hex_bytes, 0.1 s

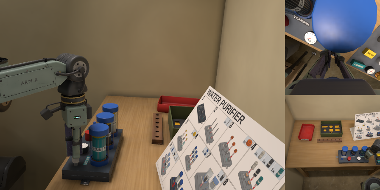R -180 382 682, 0 100 0, 45 0 -89, 8. Base. Camera 459, 1 29 96, 100 -4 0

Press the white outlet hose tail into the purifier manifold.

80580183D800800800FFF800800800
